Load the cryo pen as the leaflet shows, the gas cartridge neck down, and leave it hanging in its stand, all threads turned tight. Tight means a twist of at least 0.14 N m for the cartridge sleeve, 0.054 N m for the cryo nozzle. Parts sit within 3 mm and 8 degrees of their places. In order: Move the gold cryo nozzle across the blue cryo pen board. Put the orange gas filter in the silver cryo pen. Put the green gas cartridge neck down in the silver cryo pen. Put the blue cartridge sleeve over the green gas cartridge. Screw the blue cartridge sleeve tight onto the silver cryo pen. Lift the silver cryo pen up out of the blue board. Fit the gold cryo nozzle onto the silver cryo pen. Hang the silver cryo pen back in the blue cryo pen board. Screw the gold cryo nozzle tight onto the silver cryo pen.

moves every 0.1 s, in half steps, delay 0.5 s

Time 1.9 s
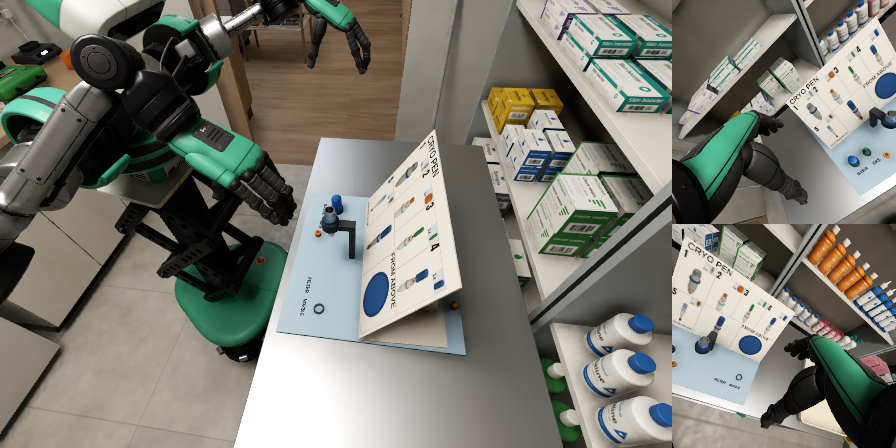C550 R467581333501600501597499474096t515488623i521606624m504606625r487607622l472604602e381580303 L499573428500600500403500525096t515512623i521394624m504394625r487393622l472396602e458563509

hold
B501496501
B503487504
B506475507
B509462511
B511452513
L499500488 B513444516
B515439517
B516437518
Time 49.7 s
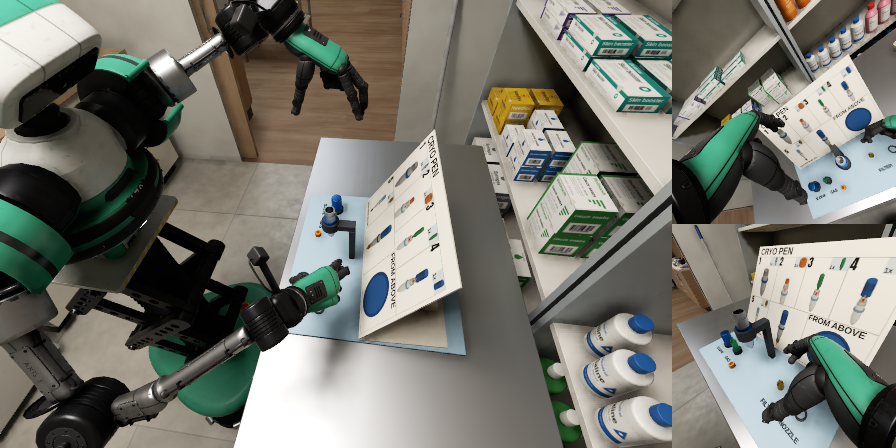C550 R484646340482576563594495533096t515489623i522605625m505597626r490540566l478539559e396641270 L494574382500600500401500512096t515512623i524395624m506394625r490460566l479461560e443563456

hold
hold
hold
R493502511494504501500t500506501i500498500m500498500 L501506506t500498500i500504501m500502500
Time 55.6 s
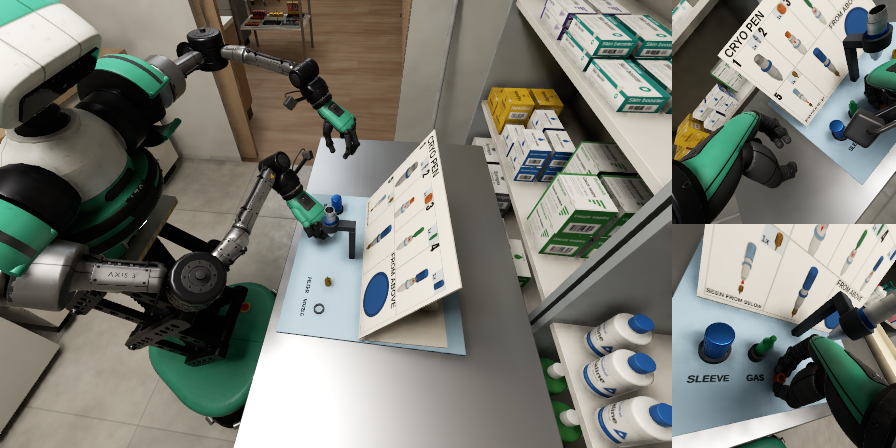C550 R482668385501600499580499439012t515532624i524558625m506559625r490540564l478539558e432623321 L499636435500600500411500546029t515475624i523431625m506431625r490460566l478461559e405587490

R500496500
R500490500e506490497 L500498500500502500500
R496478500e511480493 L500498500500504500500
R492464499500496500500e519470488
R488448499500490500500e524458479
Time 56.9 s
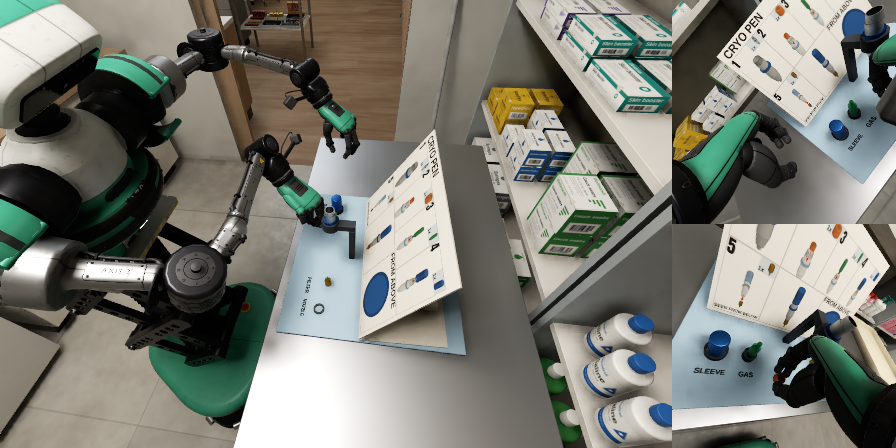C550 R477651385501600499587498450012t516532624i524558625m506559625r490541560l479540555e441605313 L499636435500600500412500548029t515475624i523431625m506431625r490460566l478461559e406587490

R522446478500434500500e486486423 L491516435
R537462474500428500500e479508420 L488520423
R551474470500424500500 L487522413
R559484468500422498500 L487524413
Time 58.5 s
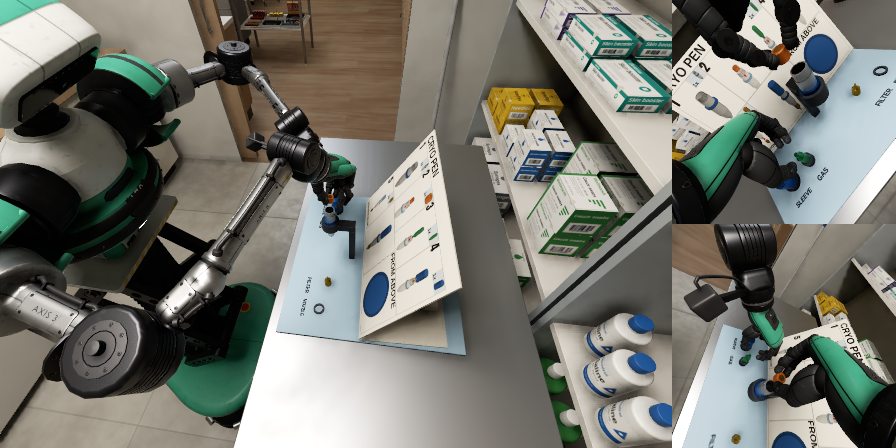C550 R492620370500600500548500588011t515532624i524557625m507559625r490542558l478541553e436591281 L493647395500600500411500546029t515475624i523431625m506431625r490460566l478461559e426593479

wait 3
R498500500 L500504500
R498502498500498498500 L500508500
R496506498498498498500 L502516500
R494508497498500498500 L502524498502500500500
R492510497498500498500 L500532500
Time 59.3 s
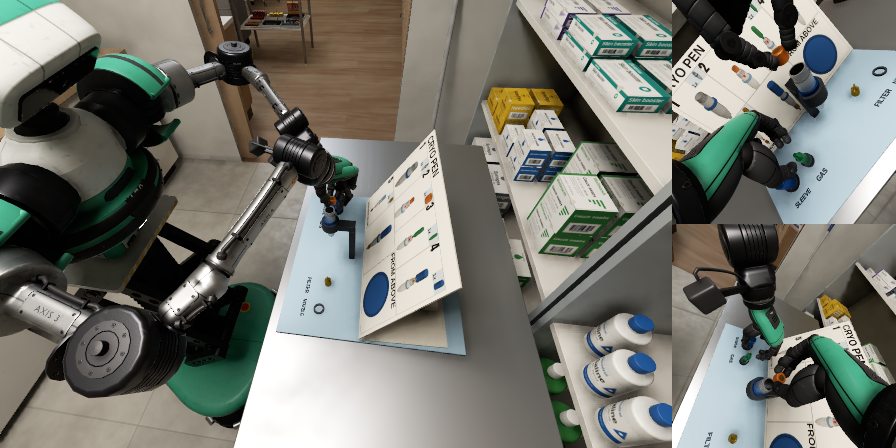C550 R493620370500600500547500588011t515532624i524557625m507559625r490542558l478541553e437592281 L493647395500600500411500546029t515475624i523431625m506431625r490460566l478461559e426593479

R494512497498500498500 L500538500
R494512499 L502536500
R496512498 L500532500
R498510498 L500522500
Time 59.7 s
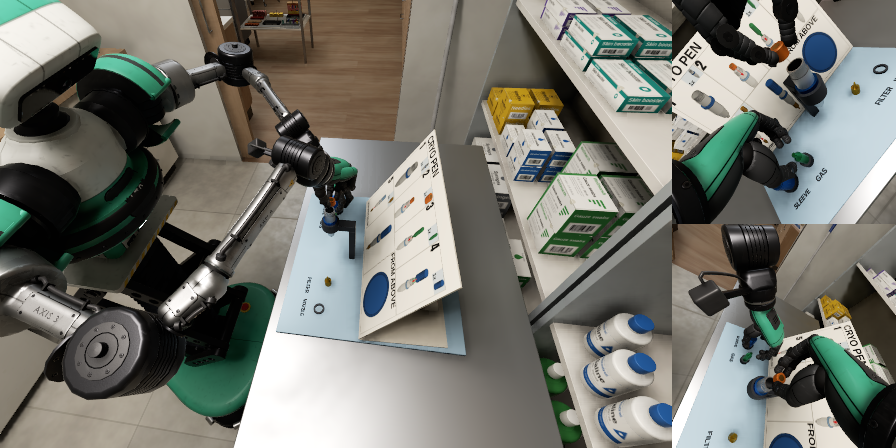C550 R492621369501600499546500589011t515532624i524557625m507559625r490542558l478541553e436592280 L494651395500600500411500546029t515475624i523431625m506431625r490460566l478461559e427594479

R500508498 L498516500
R500504500
R500502500
hold
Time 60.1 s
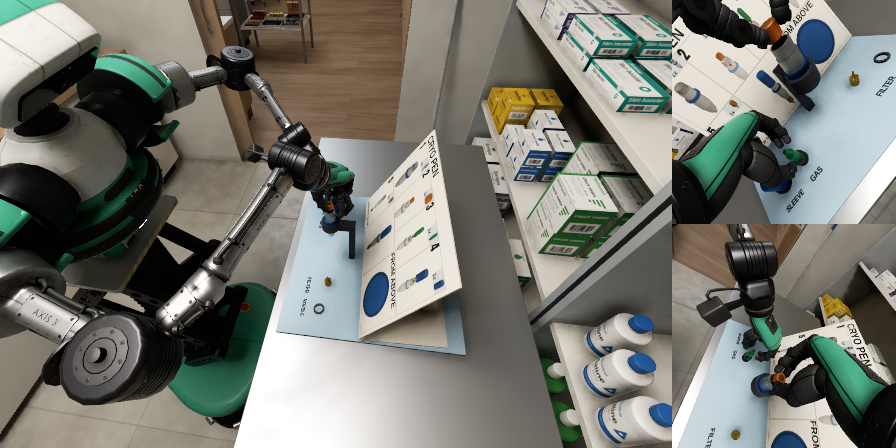C550 R491624369502600498546501589011t515532624i524557625m507559625r490542558l478541553e436593279 L494658395500600501411500546029t515475624i523431625m506431625r490460566l478461559e427596478

hold
R500500500
hold
hold
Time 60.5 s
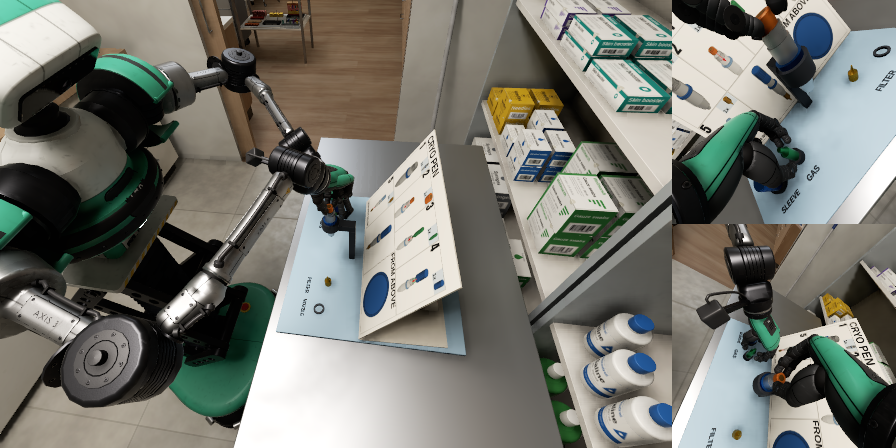C550 R491625369502600498546501589011t515532624i524557625m507559625r490542558l478541553e435594279 L494660395500600501411500546029t515475624i523431625m506431625r490460566l478461559e427597478

Rt500504499i500499499m500498499 L500500500t500496500i500504500m500504500
Rt499500500i500499500m500499500
Rt500499500i500501500m500501500 Li500505500m500504500
Rt500498500i500502500m500502500 Lt500497500i500505500m500504500
Rt500498500i500503500m500503500 Lt500497500i500505500m500504500
Rt500497500i500503500m500503500 Li500505500m500504500
Rt500493500i500510500m500508500r500500502l500499502 Lt500497500i500505500m500504500
Rt500495500l501498503 Lt500497500i500505500m500504500
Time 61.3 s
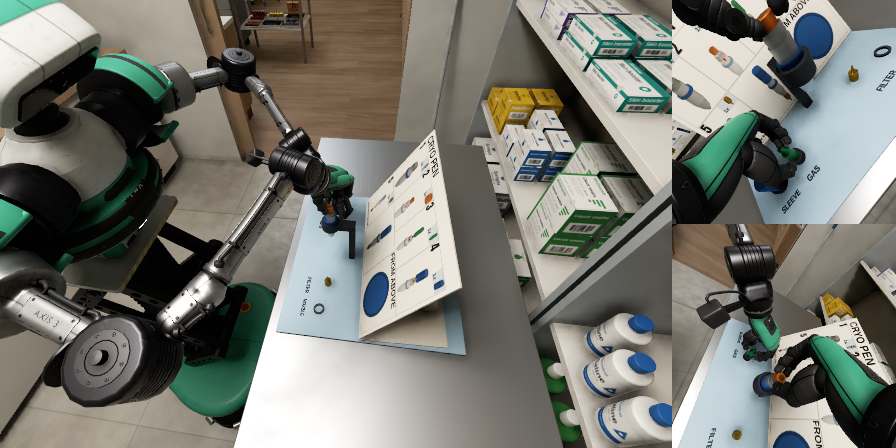C550 R491625369502600498546501589012t515531624i524558626m507560625r490542558l478541553e435594279 L494660395500600501411500546023t515472624i524434625m506434625r490460566l478461559e427597478

Rr500499506l500499502 Lt500497500i500505500m500504500
Rl500500502 Lt500499500i500501500m501500500
Rr500499505l500500502 Lt500495499i499502499m500501499r500500499
Lt501490497i499504498m500503498r500500497l501500497
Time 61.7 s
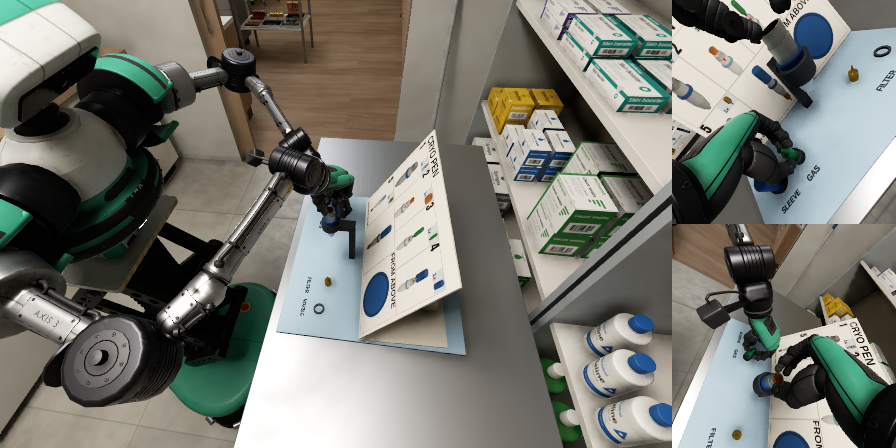C550 R491625369502600498546501589018t515528624i524561626m507563625r490542558l478541553e435594279 L494660395500600501411500546015t515469624i524440625m506438625r490460566l478461559e427597478

Rl501500502
Rr500500501 Lt501490497i499506498m500505498r500500497
Rl501500502 Lr500500497l501500498
Lm500506498r500500497l501500498
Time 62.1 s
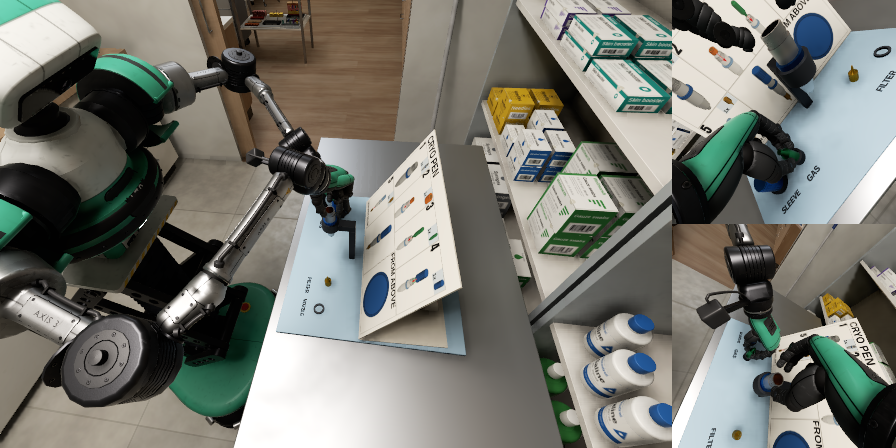C550 R491625369502600498546501589030t515524624i524569625m507569625r490541563l478540556e435594279 L494660395500600501411500546013t515469625i524442626m506440625r490460566l478461559e427597478

Lr500500497l500500498
R498496500l500499501 L500496500r500500497l500500498
R498490498 L500490500
R499482494506500497500 L500480500498498500500r500499497l500499498
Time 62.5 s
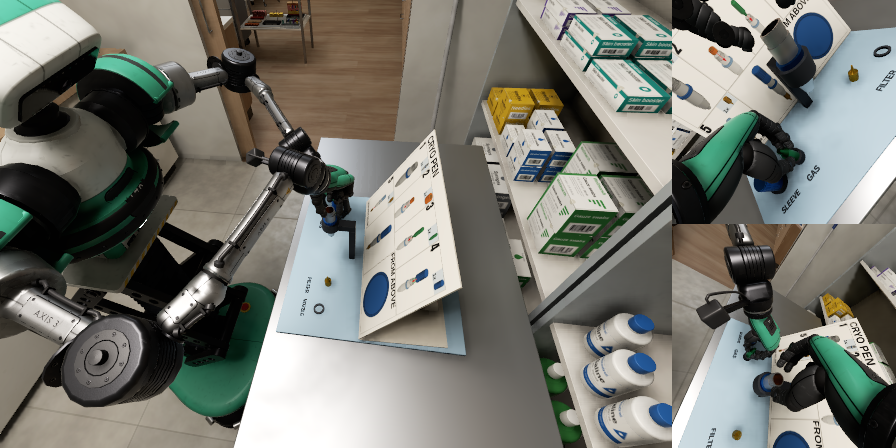C550 R491625369502600498546501589030t515524624i524569625m507569625r490540566l478540558e435594279 L494660395500600501411500546010t515467624i524443625m506440625r490460563l479461556e427597478

R499478490514500497500 L498472498496496500500
R496474482526498497500e478514460 L493462495492492501500
R493470475538496496500 L489454491486486501500e491484509
R492468465550496495500 L487448487477480506500r499499499l500499499
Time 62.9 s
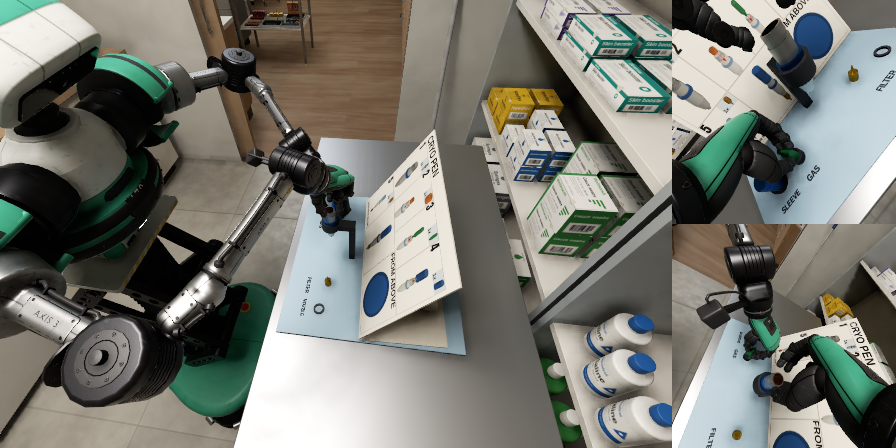C550 R491625369502600498546501589030t515524624i524569625m507569625r490540566l479539559e435593279 L494660395500600501411500546010t515467624i524443625m507441625r491460559l479461554e427597478

R491468457561496491500 L482442482469472509500
R491476451571496490500 L476442480461464514500
R490480447577496488500 L471442477454460519500
R490486445579498488500 L471444475450456523500r500498499l500499500
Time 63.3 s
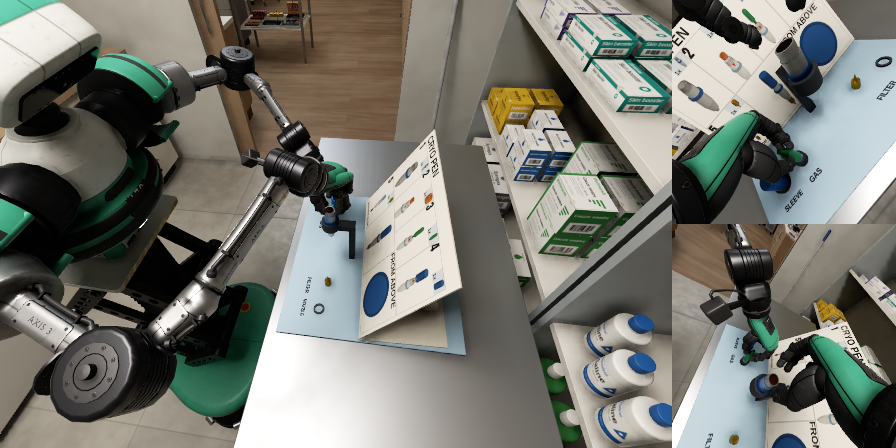C550 R490620367504599512545488588030t515524624i524569625m507569625r490540566l478539560e431596271 L493654395500600496409501542010t515467624i524443625m507441625r491459557l479460552e426595479

R490488447581498487500 L473446473449456530500
R491492453579498488500 L479446470447458536500
R492494459573500488500 L485446469448462540500
R494496466563500491500e457592589 L493448469450464543500
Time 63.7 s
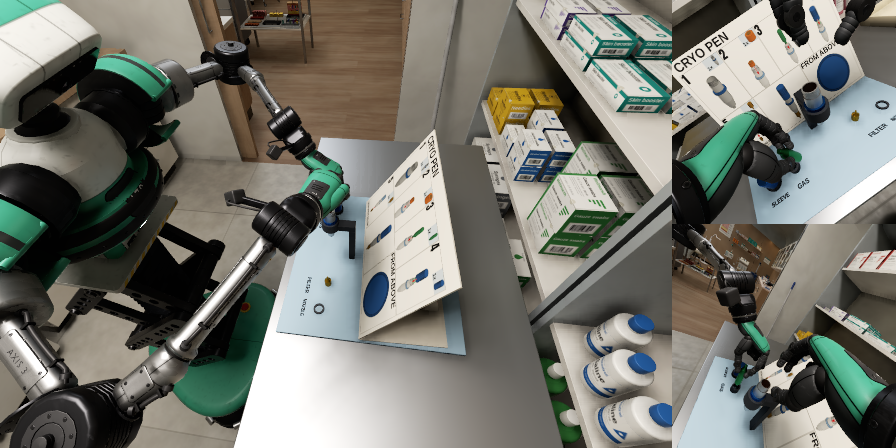C550 R488613360508583555540447575030t515524624i524569625m507569625r490540566l478539560e416613260 L489642390496596471402502520010t515467624i524443625m507441625r490458556l478459551e421592483

R495496472552498493500e470576598 L500450466450468545500
R494498481540498494500e481556588 L508448463451472549500
R497500488528500497500e487534566 L512450463451476551500
R498500496516500498500e494518543 L514452464453482549500
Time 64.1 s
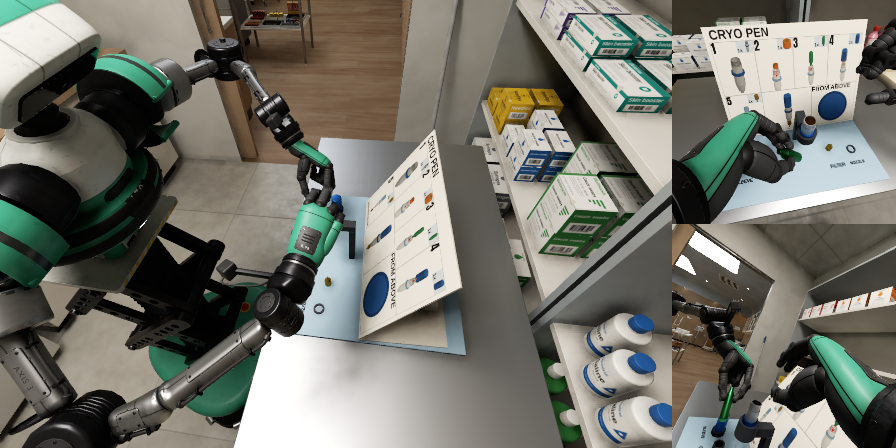C550 R486608352513539591532411534030t515524624i524569625m507569625r490540566l478539560e401638269 L483629382492577436402482492010t515467624i524443625m507441625r490457556l478458551e418592484

R498500498508498499500 L515458466457488547500
R498500500 L513462470462492542500
L512470477470494535500e517504488
Re501504508 L508476481477498527500
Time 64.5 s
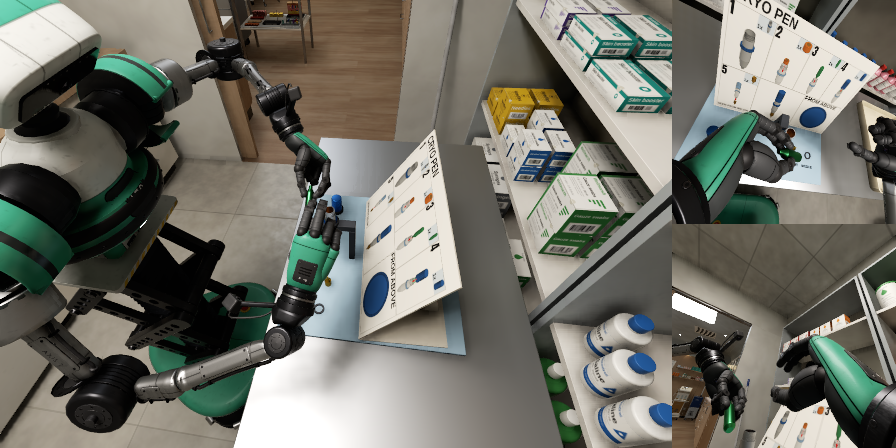C550 R485605346514505599527404502030t515524624i524569625m507569625r490540566l478539560e396650286 L484617374488545411417446484010t515467624i524443625m507441625r490457556l478458551e421592482

L505484487484500516500
L501492494491500509500
L500496498
hold
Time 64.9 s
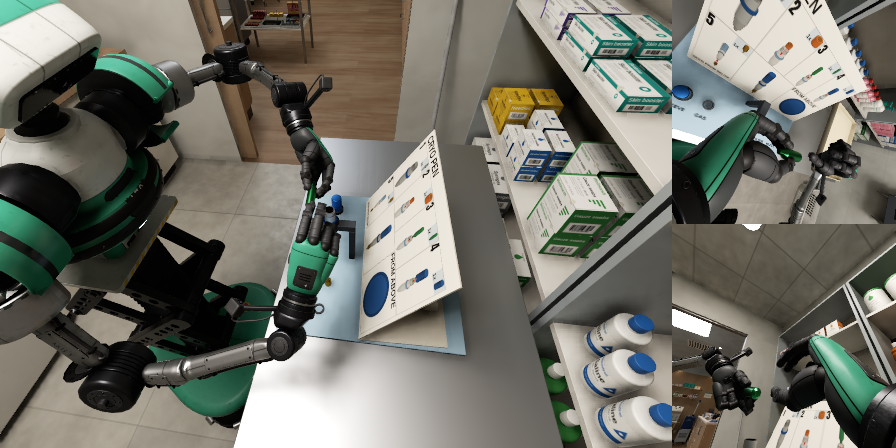C550 R485605346513500599526404497030t515524624i524569625m507569625r490540566l478539560e396651288 L486608367487512402441419498010t515467624i524443625m507441625r490457556l478458551e426593480

L500500498500500500500
hold
L500498500
hold
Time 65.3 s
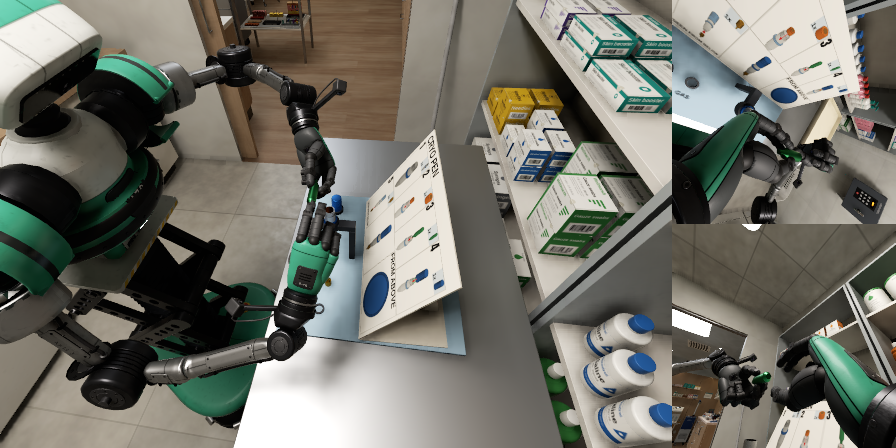C550 R485605346513500599526404497030t515524624i524569625m507569625r490540566l478539560e396651289 L487604364487500401450414506010t515467624i524443625m507441625r490457556l478458551e427594479

hold
hold
R498498502
R496496504500498500500
R493496507498496500500
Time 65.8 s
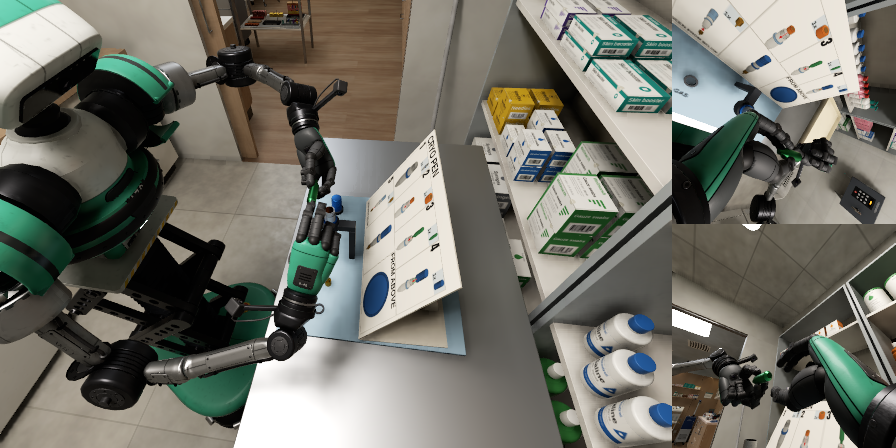C550 R485605346513500599526404497030t515524624i524569625m507569625r490540566l478539560e396651289 L487604364487500401450413507010t515467624i524443625m507441625r490457556l478458551e427594478

R491494511498494500500
R492494515
R494494517500496498500
R496498521
R500498522500498500500
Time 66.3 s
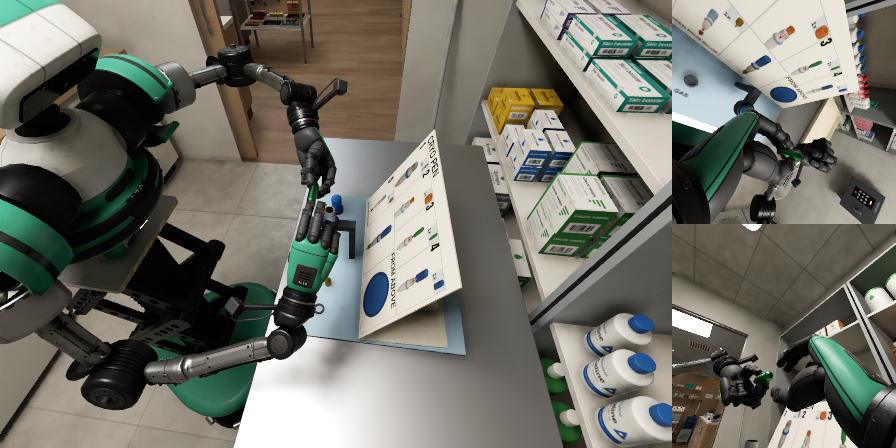C550 R484604347511501599526404498030t515524624i524569625m507569625r490540566l478539560e396651289 L487604364487500401450413506010t515467624i524443625m507441625r490457556l478458551e427594478

R500498520 Lt502491498i499505499
R502498516
R501500512
R501500508
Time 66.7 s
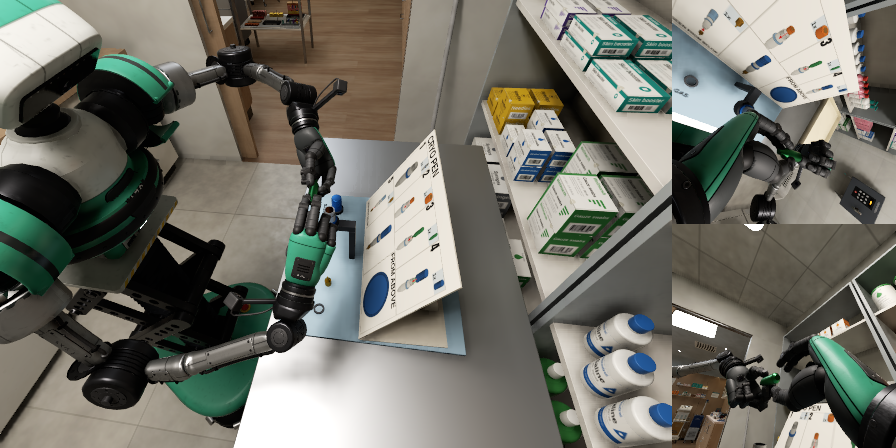C550 R483604350509501600526403499030t515524624i524569625m507569625r490540566l478539560e396651290 L487604364487500401450414506010t515467624i524443625m507441625r490457556l478458551e427594478

hold
hold
hold
hold
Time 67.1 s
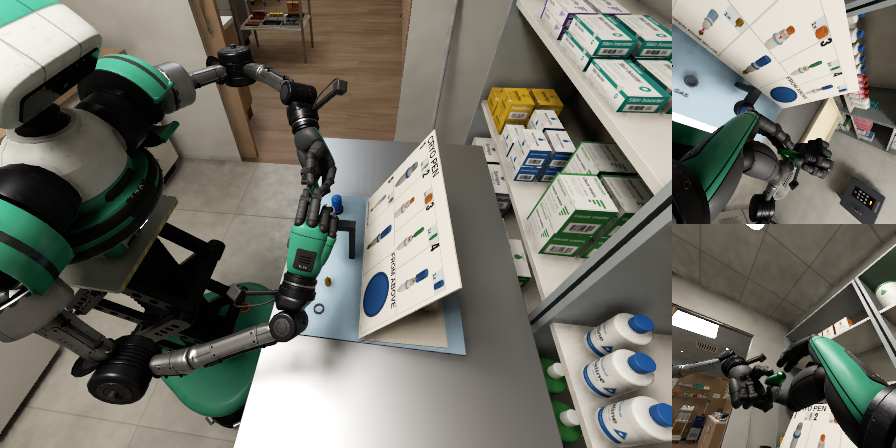C550 R483603354508501600526403499030t515524624i524569625m507569625r490540566l478539560e397651292 L487604364487500401450414506010t516467624i524443626m507441625r490457556l478458551e427594478

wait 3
Rt500506500i500495500m500495500
hold
Ri500495500m500495500
Rt500505500i500495500m500495500
Rt500504500i500495500m500495500
Rt500504500i500495500m500495500
Rt500505500i500494500m500495500
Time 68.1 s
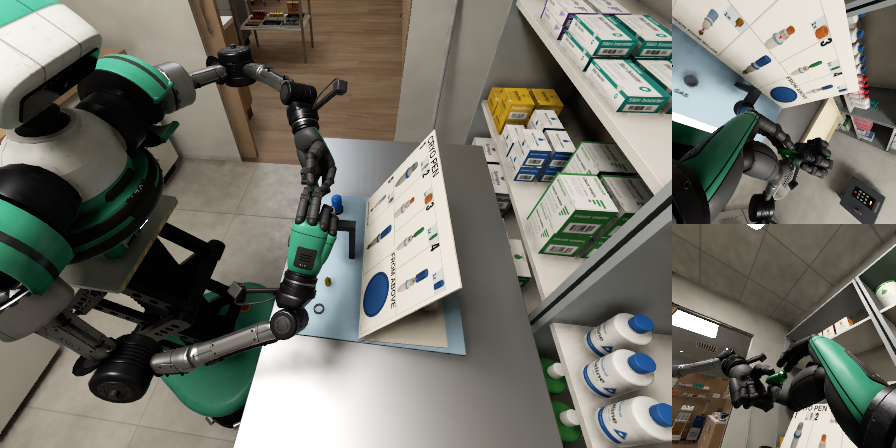C550 R483603355508501600526403499026t515526625i524567626m507567625r490540566l478539560e397651292 L487604364487500401450413506010t516467624i524443626m507441625r490457556l478458551e427594478

Rt500500499i500494500m500499500
Rt500505499i499498499m500498499
Rt501510497i499497498m499496498r500500497l501501498
Rt501510497i499499498m499497498
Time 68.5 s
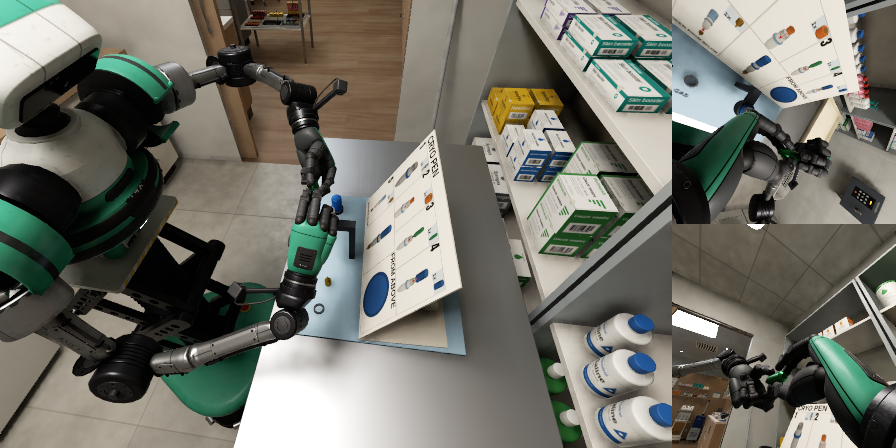C550 R483604355508501600526403499014t515532625i524561626m507561625r490540566l478539560e397651292 L487604364487500401450413506010t516467624i524443626m507441625r490457556l478458551e427594478

Rt501508498i499497499r500500497l501500497 Lt500490497
Rr500500497l501500498
Rt500506499l500500498
Rr500500497l500500498
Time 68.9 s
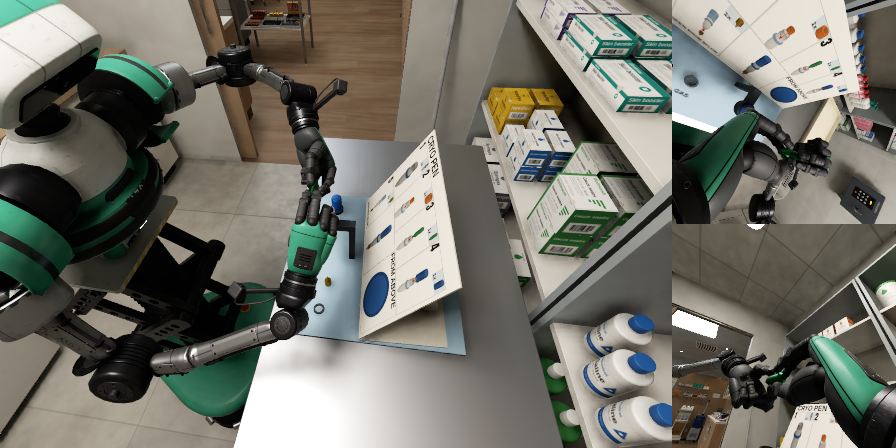C550 R483603354508501600526403499012t515532625i524558626m507559626r490540566l478539560e397651292 L487604364487500401450413506010t516467624i524443626m507441625r490457556l478458551e427594478

hold
Rt501507498r500501497l501501498
Lt500495499i500502499m500502499
L498500500500500498500t501500500i500501500m500501500
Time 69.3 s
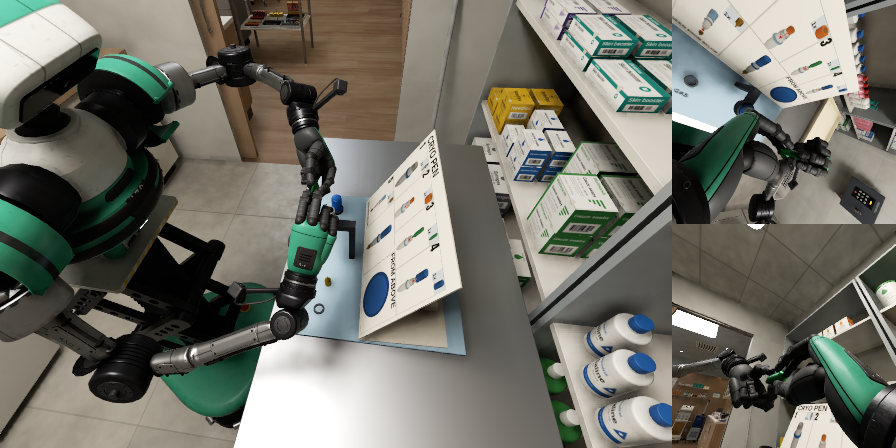C550 R483604355508501600526403499011t515534624i524560626m506560625r490540562l479539557e397651292 L487604364487500401450414506010t516467624i524443626m507441625r490457556l478458551e427594478

Rt501506498i499496498r500501499l500501498 L498500500500500496500t500501500i500499500m500499500
Lt500502500i500498500m500498500
Lt499502500i499497500m500497500
Lt500502500i500497500m500497500
R500500498498500500500 L500500504t499507500i500489500m500492500r500502504l501502502
R499500494 L501500510500500504500t499512500i500486499m500487500l500501503
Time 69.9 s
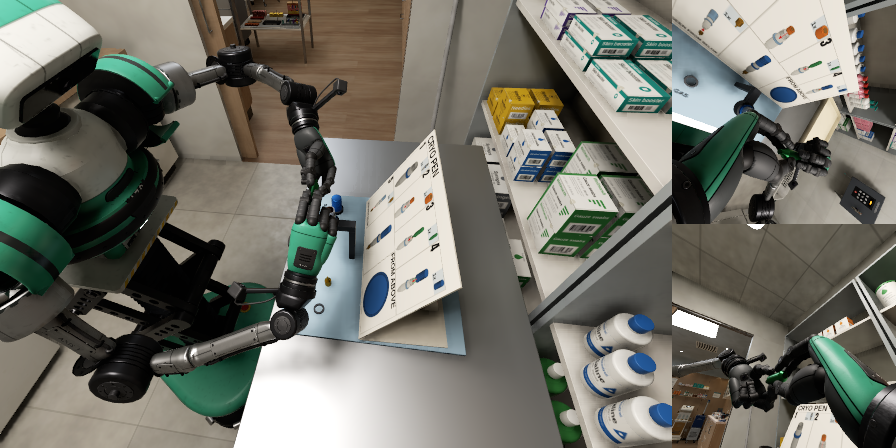C550 R483604355508501600526403499011t515534624i524559626m506560625r490541559l479541554e397651292 L487604364487500401449414507012t516468625i524442626m507440625r490457556l478458551e427594479

R499498492492500503500 L502500518502500504500t499512500i500486499m500488500r500502507l501502505
R501498494484500504500 L505504528506500499500t500507500r500500504l500501503
R504496498473502507500 L506510536512500495500r500500504
R509496505461502510500e518458426 L507520546521500490500r500500502l500500502
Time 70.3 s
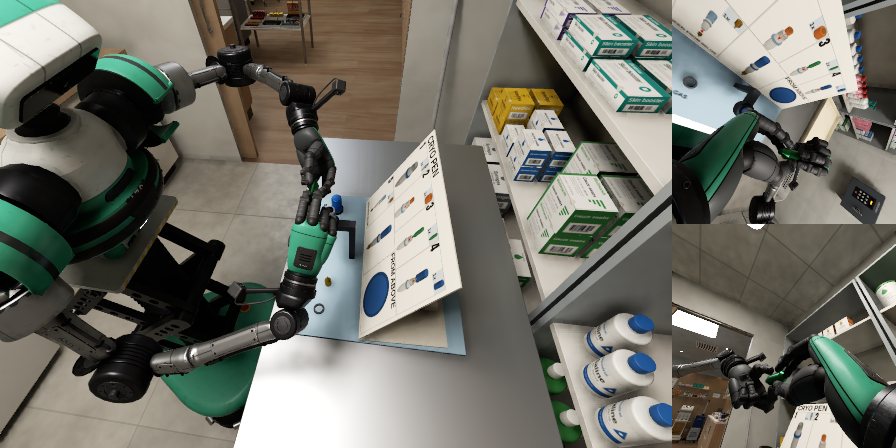C550 R483604354508501600526403499011t515533624i524559625m506559625r490542558l479541552e397651292 L487604364487500401449414507018t516471625i524439626m507437625r490457556l478458551e427594479

R509492513451502513500 L508528553533502484500r500500502
R512492521439504516500t500508498r500501499 L510538557542504479500r500500502
R513494531431506517500t500509498i499495499m500496499 L510550557554506474500l500500502
R516494539425508518500t500510497r500501498l500500499 L510560557561508471500r500501501
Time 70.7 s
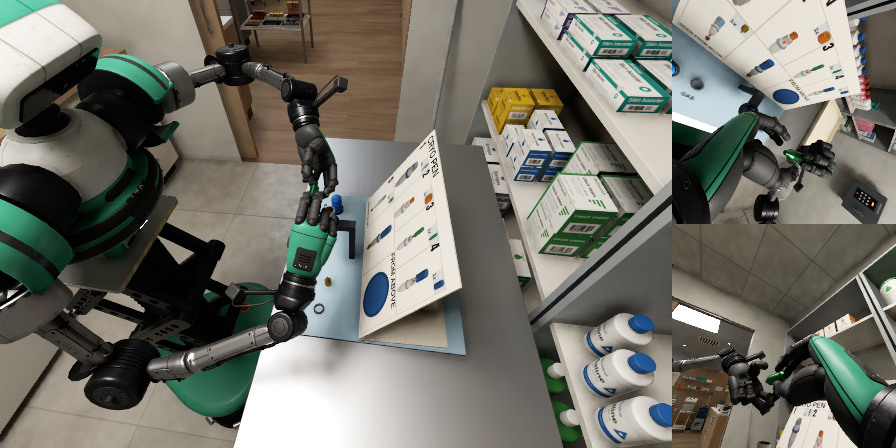C550 R483604353508510599528404507011t515533624i524559625m506559625r490542558l479541552e398649286 L488605369487503401449414504043t515482625i524424625m507424625r490459562l478460556e424594481

R517496544423510518500 L510564555567512469500r500501501
R517500548423512518500t501509497 L510568553571516470500l501501501
R517502546425512518500i499494498m500495498 L509568551573518472500e521496488
R517502542429512516500 L509570549574520474500e524500483
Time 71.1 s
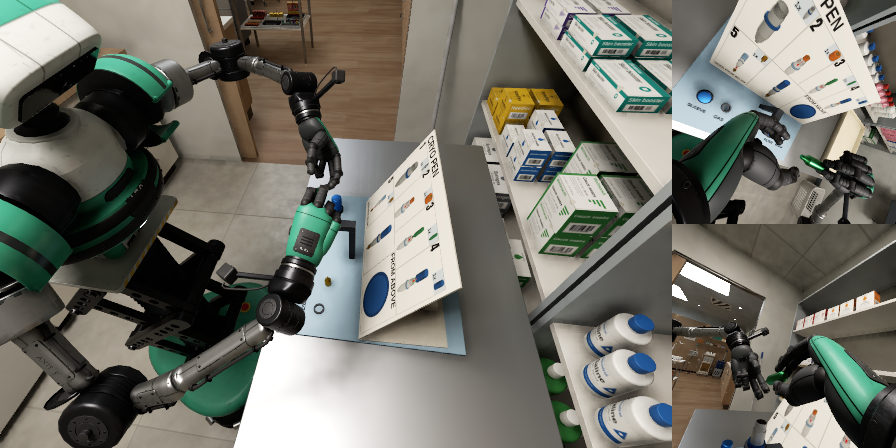C550 R486605356507548587538418542011t515533624i524559625m506559625r490542558l479541552e408632268 L490613380487529405439422484044t515483625i524424625m507424625r490459565l478460558e421591483

R514502537439512510500 L509568545570520477500e526504481
R509502531450510507500 L508564539564520481500
R506504523464506504500 L506556536557518486500
R504500516476504503500 L505546528547516491500
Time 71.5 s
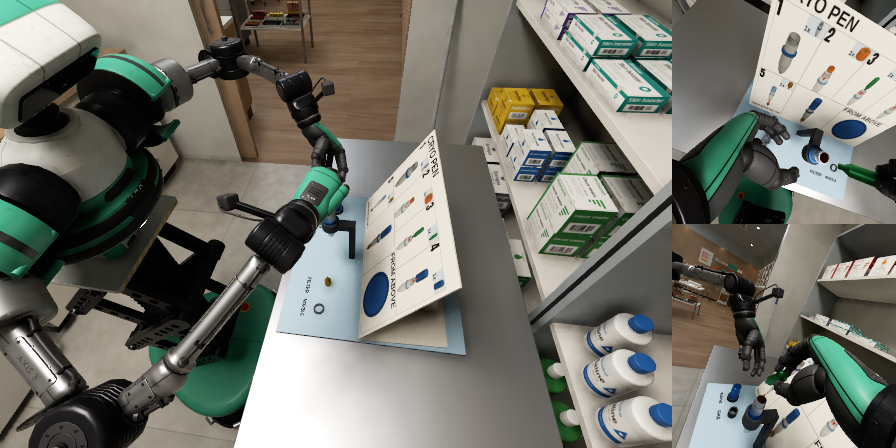C550 R489608363503587548551457574010t514534624i524559626m506560626r490543556l478541551e425607267 L492628393490573432423452459044t515483625i524424625m507424625r490460566l478461559e424590481

R501502510486502501500 L502536520536512494500
L501524514524508495500
R500500502498500500500 L501514508514506497500
hold
